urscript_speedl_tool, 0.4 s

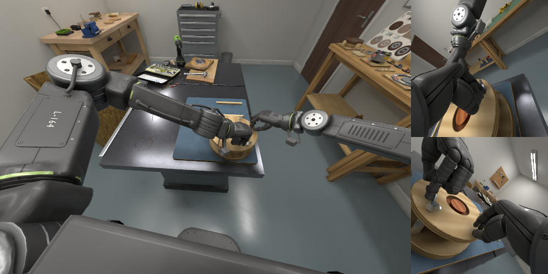R 200 414 387, -31 91 27, -69 -41 59, 4, tips 12 32 104, 17 48 105, 3 49 105, -11 49 103, -23 51 92. L 139 411 303, 24 97 9, -90 26 -34, 0, tips 17 -37 67, 15 -40 104, 5 -37 62, -8 -34 56, -19 -33 50. Base. Camera 517, 0 78 63, 100 0 0

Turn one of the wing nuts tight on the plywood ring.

speedl(in_tool([0.001, 0.003, 0.001, 0.00, 0.00, 0.00]), a=5) # right
rq_move(191) # right
set_thumb([0.002, -0.001, 0.002]) # right
set_index([0.000, 0.000, 0.000]) # right
set_middle([0.000, 0.000, 0.000]) # right
set_ring([0.000, 0.000, 0.000]) # right
set_little([0.000, 0.000, 0.000]) # right
speedl(in_tool([-0.041, -0.029, 0.009, 0.00, 0.00, 0.00]), a=5) # left
rq_move(255) # left
set_thumb([0.000, 0.000, 0.000]) # left
set_index([0.002, 0.010, -0.004]) # left
set_middle([0.000, 0.000, 0.000]) # left
set_ring([0.000, 0.000, 0.000]) # left
set_little([0.000, 0.000, 0.000]) # left
set_base([0.000, 0.000, 0.002])
